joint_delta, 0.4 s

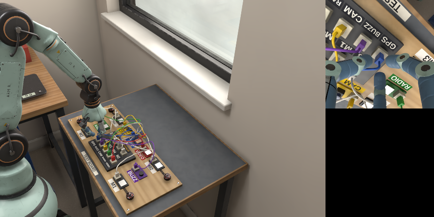R joints 9 5 135 3 30 -89, 302 -49 73, 0 0 -100, 20 98 0, 22, tips 0 -20 147, 16 9 146, -16 9 147. Torso joints 227. Base. Camera -310 -828 934, 64 46 -61, 59 -81 0

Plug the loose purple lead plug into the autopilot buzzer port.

R507449479497573510500t500501500i501501500m499500500 B500500500
